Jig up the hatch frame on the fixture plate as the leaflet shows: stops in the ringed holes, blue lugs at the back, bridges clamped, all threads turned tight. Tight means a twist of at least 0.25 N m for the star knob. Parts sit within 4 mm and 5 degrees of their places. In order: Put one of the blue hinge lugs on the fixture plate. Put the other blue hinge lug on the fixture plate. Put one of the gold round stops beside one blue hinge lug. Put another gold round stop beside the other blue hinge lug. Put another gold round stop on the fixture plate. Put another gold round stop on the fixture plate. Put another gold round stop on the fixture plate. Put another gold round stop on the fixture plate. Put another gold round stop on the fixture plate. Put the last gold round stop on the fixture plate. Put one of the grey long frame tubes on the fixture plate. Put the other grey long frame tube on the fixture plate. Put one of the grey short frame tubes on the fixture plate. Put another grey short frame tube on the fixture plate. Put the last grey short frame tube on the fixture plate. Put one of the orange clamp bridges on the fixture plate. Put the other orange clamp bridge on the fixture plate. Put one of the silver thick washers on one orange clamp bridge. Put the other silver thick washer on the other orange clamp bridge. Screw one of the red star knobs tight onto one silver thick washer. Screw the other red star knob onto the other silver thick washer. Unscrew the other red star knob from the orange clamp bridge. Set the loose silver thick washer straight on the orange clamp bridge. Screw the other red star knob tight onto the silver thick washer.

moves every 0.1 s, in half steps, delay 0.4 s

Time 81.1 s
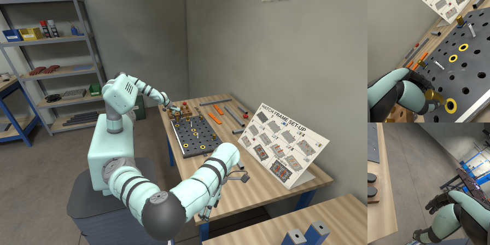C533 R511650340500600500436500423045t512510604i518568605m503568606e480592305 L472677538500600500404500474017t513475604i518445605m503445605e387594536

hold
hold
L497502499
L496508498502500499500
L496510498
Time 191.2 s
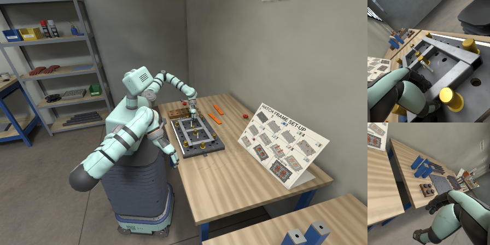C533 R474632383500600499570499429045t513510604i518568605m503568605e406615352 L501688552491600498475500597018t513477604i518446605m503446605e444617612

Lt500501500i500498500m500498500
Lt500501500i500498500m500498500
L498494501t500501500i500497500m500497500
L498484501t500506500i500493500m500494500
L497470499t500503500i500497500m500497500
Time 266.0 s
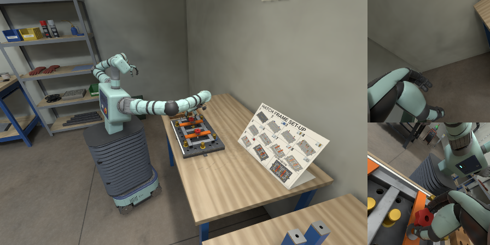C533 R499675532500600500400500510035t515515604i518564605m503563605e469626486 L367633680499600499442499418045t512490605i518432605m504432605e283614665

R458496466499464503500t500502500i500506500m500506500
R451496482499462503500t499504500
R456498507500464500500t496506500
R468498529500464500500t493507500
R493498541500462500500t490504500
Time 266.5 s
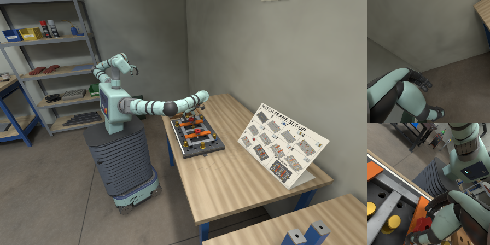C533 R494675528501600500400501495051t515504604i518568605m503567605e466623480 L367633680499600499442499418045t512490605i518432605m504432605e283615665

R521500541499460503500t488498500
R542502522499460503500t490492500
R552502498500462500500t495489500
R544498473500464500500t500490500
R531496457499464498500t504492500
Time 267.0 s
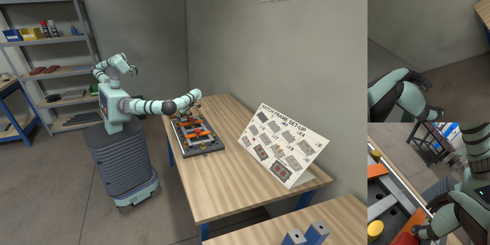C533 R487675532501600501408501462039t514519604i518571605m503571605e469622486 L367633680499600499442499418045t512490605i518432605m504432605e283614666

R514496448501464497500t507496500
R497496446501464497500t509501501
R477498455499464498500t507506501
R459498473500464500500t501509500
R456498500498464501500t496510500
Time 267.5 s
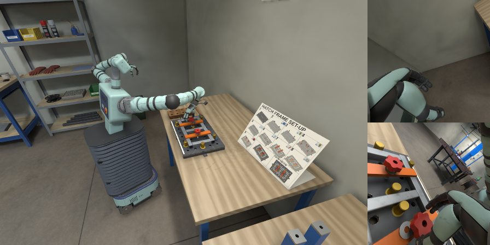C533 R498675528500600501427500431056t505501603i518571605m503571605e469617490 L367633681499600499442499418045t512490605i518432605m504432605e283615665

R465498527498462501500t493509500
R487498546498460501500t491502500
R512500550498462501500t489495500
R537500537500462500500t491488501
R552502519501464502500t497484501
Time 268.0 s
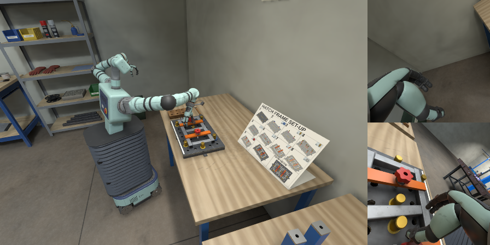C533 R492675521501600501454501411045t522513604i518571605m503571605e465614483 L367633679499600499442499418045t512490605i518432605m504432605e283614665

R554500495500464500500t504486501
R548500475502464499500t508493501
R532498459502464499500t510499501
R514498448501464497500t509504501
R490500453501464497500t504508501
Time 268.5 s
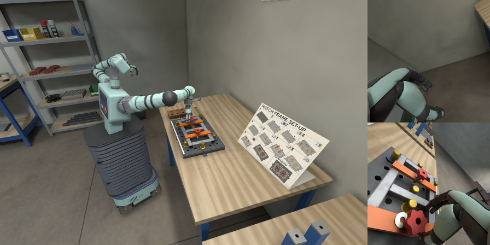C533 R499675530499600500488500401051t502507603i518571605m503571605e468612491 L367633681499600499442499418045t512490605i518432605m504432605e283614666

R466500469500464500500t498509500
R457500497500462500500t494509501
R458500524500462500500t489503501
R475500546498462501500t490494501
R500500557498462501500t489487500
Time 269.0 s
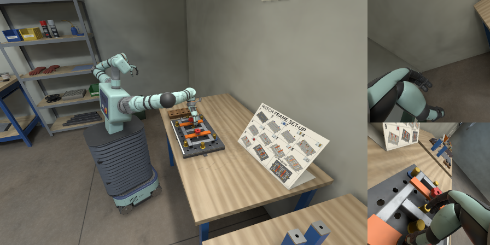C533 R504675520500600501522501402055t526503604i518571605m503571605e462611479 L367633680499600499442499418045t512490605i518432605m504432605e283615665

R523500553500462500500t494483500
R541500541500462500500t503484500
R550500520502464499500t508492501
R549498497502464499500t511499501
R540498473502464499500t509505501
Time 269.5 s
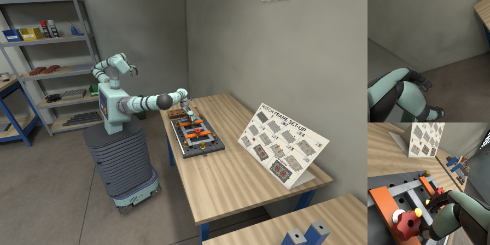C533 R499676527499600500554501416044t503514603i518571605m503571605e463611481 L367633680499600499442499418045t512490605i518432605m504432605e284614666

R524500457502464499500t505508500
R496500456502464499500t498510500
R470500464502464499500t491510500
R454500487502462499500t487504501
R449500515500460500500t486494501
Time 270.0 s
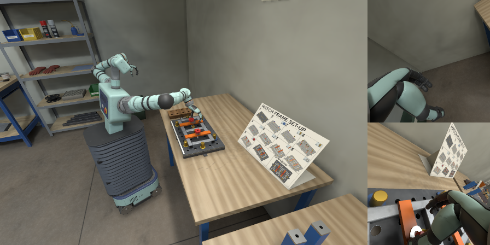C533 R511676529499600499580501440059t520498604i518571605m503571605e460612476 L367633681499600499442499418045t512490605i518432605m504432605e283614665

R453500543500462500500t489488501
R461500557500466500500t495486501
R477500541500478500500t500488501
R493498516t503494501
Rt504500500
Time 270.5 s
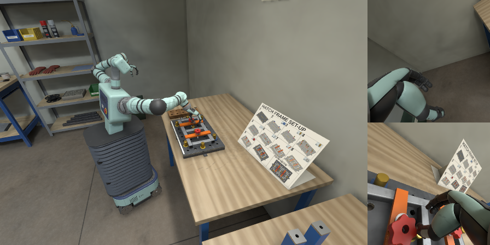C533 R503676526499600500596500470040t511518603i518571605m503571605e453613466 L367633679499600500442499418045t512490605i518432605m504432605e283614665

R497496495503500501500t504503500
Rt503503500
hold
R498498501500508500500
R499498503500544500500
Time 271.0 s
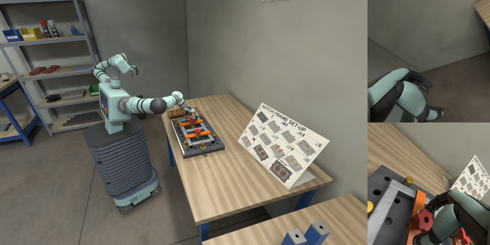C533 R499676533499600499599500483052t510506604i518571605m503571605e453613467 L367633680499600499442499418045t512490605i518432605m504432605e283614665

R500500500500584500500t501503500i500497500m500497500
R500500500499602498500t501505500i500495500m500495500e555492581
R498498501499598498500i500495500
R498494501499562498500t500505500i500495500m500495500
Rt500504500i500495500m500495500
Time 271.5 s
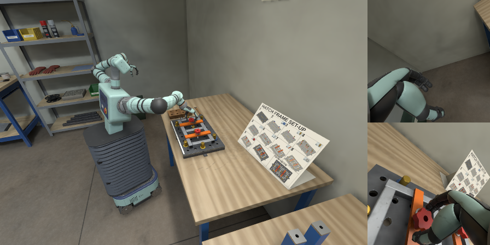C533 R499676533499600501592501461050t512508604i518571605m503571605e459613474 L367633680499600499442499418045t512490605i518432605m504432605e283614665

Rt500504500i500495500m500495500
Rt500499500i500499500m501500500
Rt500512498i500493499m500497499
R497498499498506501500t501524494i499486497m500493498
R497498499500538500500t502533489i499480494m500489496
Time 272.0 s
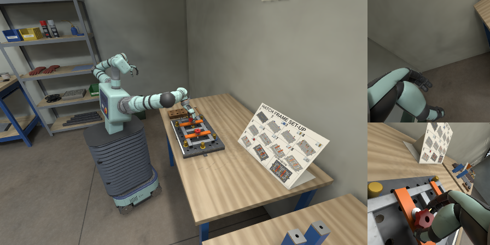C533 R499676533500600501557500418038t513513605i518564605m503564605e465611483 L367633680499600499442499418045t512490605i518432605m504432605e283615665

R497498499500570500500t502531490m500490497
R496498498500584500500t503531489i499478493m500487496
R496498498500586500500
R496498498500586500500e514508533
R497498499500586500500m501488497
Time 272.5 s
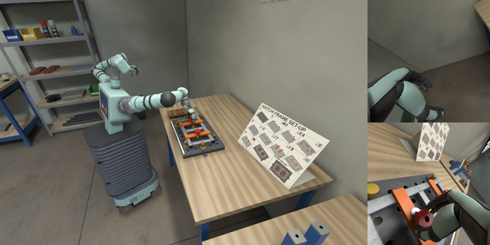C533 R499676533500600500539500408034t513516604i518562605m503563605e467612488 L367633680499600499442499418045t512490605i518432605m504432605e283615665

R496496500500586500500
R496498500500586500500
R496498500500586500500
R497498502500586500500
R497498502502588499500
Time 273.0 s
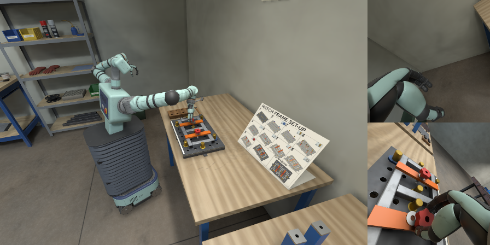C533 R500676533500600500459500409033t513517604i518562605m503563605e471615495 L367633680499600499442499418045t512490605i518432605m504432605e283615665

R495496503502582499500
R496496505500550500500t510531490i498480494m499486496
R497496506500518500500
Rt514531489i497481494m499485495
hold
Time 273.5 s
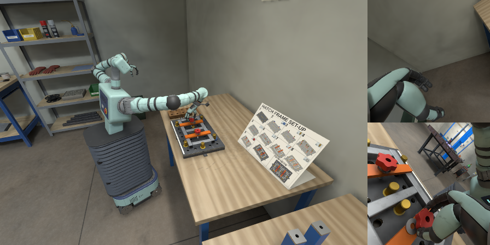C533 R499676532500600500405500468033t507517604i519561605m505564605e471623491 L367633680499600499442499418045t512490605i518432605m504432605e283615665

R498496505502506499500t514532489i496480494m500486496
R498496505502526499500
R498496505501546497500t515532489
R498496504502554499500
R498496504502552499500
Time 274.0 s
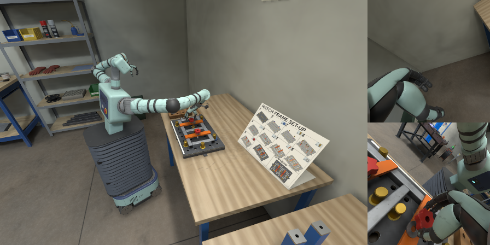C533 R499676532500600499402500482032t507517604i521560605m503563605e471624490 L367633680499600499442499418045t512490605i518432605m504432605e283615666

R498496505500534500500t517532489i495479493
R498496505500516500500
Rt518532488i495478493
hold
R500496504501498497500t519533487
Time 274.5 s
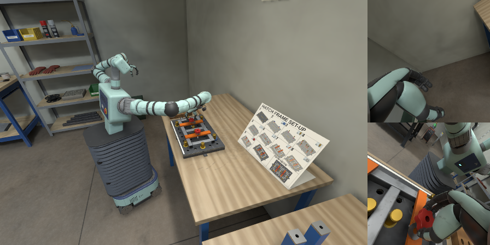C533 R499676532500600499402500520032t507517604i522561605m503563605e469628484 L367633680499600499442499418045t512490605i518432605m504432605e283615666

R500496504502468496500
R500498504502438496500
R499498503502424496500t516533487i495477492
R500496500502422499500t511532488m501489496
R501496497500420500500
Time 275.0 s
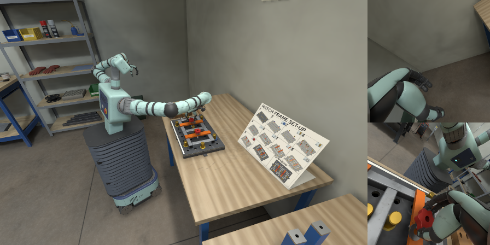C533 R499676532500600500401500517032t509517604i522561605m503563605e469627485 L367633680499600499442499418045t512490605i518432605m504432605e283615666

R502496495501420497500t500529490
R502496495501418497500t495528490
R504496495501418497500t491526491i501476492
R506496494501416497500t486525492
R507496496499414498500t482523492
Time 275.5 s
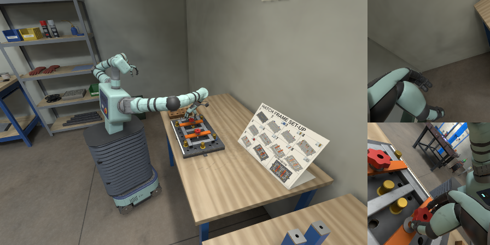C533 R499676533499600501415500447029t528520603i516563605m502559605e471620494 L367633681499600499442499418045t512490605i518432605m504432605e283615665

R507496496499414498500t481524492i504477493m503492497
R506496499501414497500t481525491
R503496501502416499500
R500496500502416499500
R497496499500416500500t492530489
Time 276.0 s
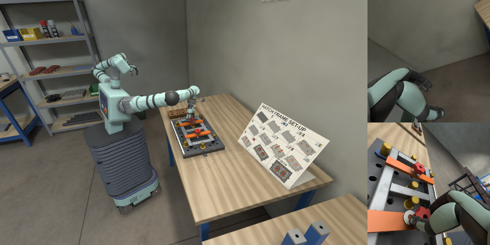C533 R498676533499600501475500403027t530521603i512562605m501559604e470613494 L367633680499600499442499418045t512490605i518432605m504432605e283615666

R495496498500416500500i502478493
R495496498500416500500
R495496498500422500500
R495496496502452499500i499480494
hold
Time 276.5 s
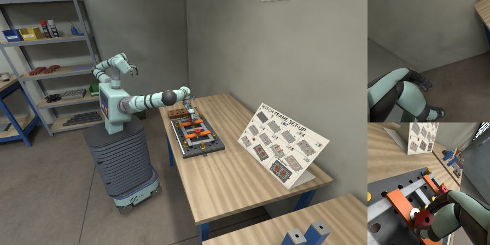C533 R500676533498600500551501414033t515516604i516561605m504562605e465610484 L367633680499600499442499418045t512490605i518432605m504432605e283615665

R495496496501496502500
hold
hold
R494496494501496497500t499524493i499485496m500491498
R496496493501492497500t499508498i500495499m500497499
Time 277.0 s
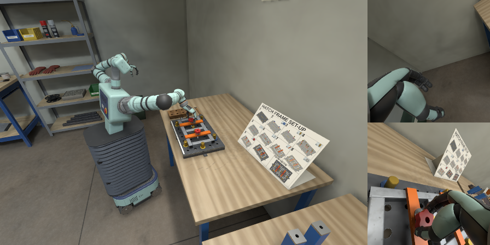C533 R500676533499600500583501444033t512516604i518561605m504563605e460611477 L367633681499600499442499418045t512490605i518432605m504432605e283615665

R505496488t500499500i500501500m500501500
R512498480500500500500t499499500i500501500
R504498463499514498500t498501500i500503500m500503500
R497498449499528498500t498504499i500504500m500504500
R509498447500534500500t498504499i500506500m500506500
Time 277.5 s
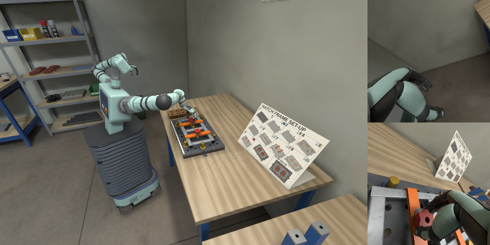C533 R500676533499600500585500447035t514514604i518561605m505562605e460611475 L367633681499600499442499418045t512490605i518432605m504432605e283615665

R527498455500536500500t500503499i500508500m499508500
R538498478500536500500t502503500i500506500m499505500
R541498507500536500500t504504501m499502500
R524496530499536498500t507502501
R502498545499536498500t510498501
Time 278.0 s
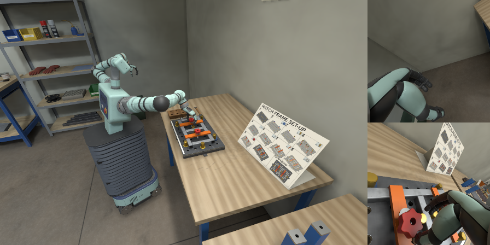C533 R501676523500600500571500430049t509505604i518566605m505567605e458612473 L367633680499600499442499418045t512490605i518432605m504432605e283615666

R476498543499536498500t509492501
R456498532499536498500t504487501
R444496511499536498500t498487501
R445494492500536500500t495490500
R452496472500536500500t494495500
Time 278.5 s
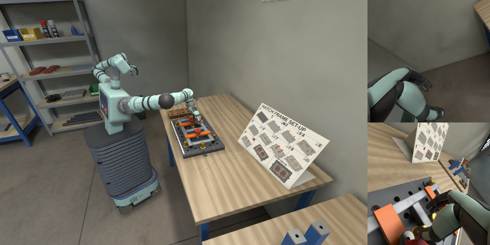C533 R508676527499600501543501410040t516518604i518571605m503571605e465611485 L368633680499600499442499418045t512490605i518432605m504432605e284615666

R465498458498534501500t493501500
R489498451499536503500t492506500
R516498454501536502500t495509500
R534500474500536500500t501510500
R544500500500536500500t507508501
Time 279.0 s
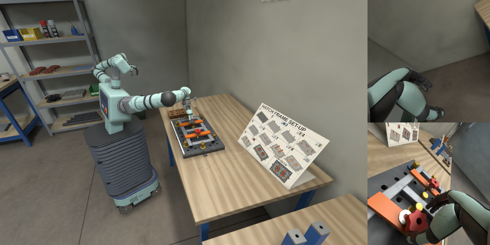C533 R495676527501600500510500400060t517498604i518571605m503571605e465611484 L367633681499600499442499418045t512490605i518432605m504432605e283615665

R535500526500538500500t512503502
R518500545499538498500t512494502
R495502551499536498500t510485502
R472500548498536501500t504479502
R452498534500536500500t496479501
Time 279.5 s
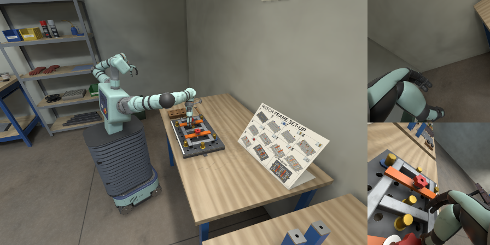C533 R499675520499600501476500403038t504520602i518571605m503571605e467613487 L367633680500600499442499418045t512490605i518432605m504432605e284615666

R443496516500534500500t494486500
R445494492500534500500t494494500
R456496472500536500500t493501500
R481498458501536502500t493507500
R508498454501538502500t499510501
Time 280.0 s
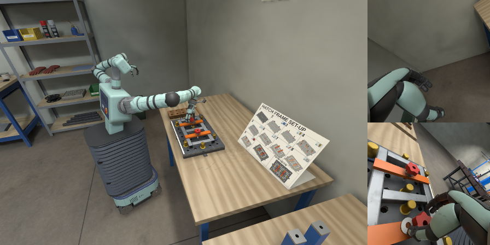C533 R493676532500600500441500419059t521499604i518571605m503571605e469616491 L367633681499600499442499418045t512490605i518432605m504432605e283615665

R531500469502538499500t506509501
R547500490502538499500t513504502
R548502516500540500500t517494502
R538504538499538498500t513484502
R518504552499536498500t507476502
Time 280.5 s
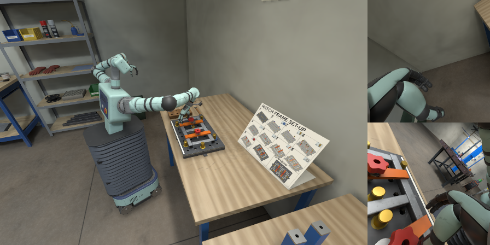C533 R488675525499600500419499441049t497509602i518571605m503571605e466618483 L366633681500600499442499418045t512490605i518432605m504432605e283615665

R496502558500536500500t497475501
R471498551502536499500t495483500
R454494533501536497500t493492500
R449494503502536499500t493499500
R454496480503536501500t493505500
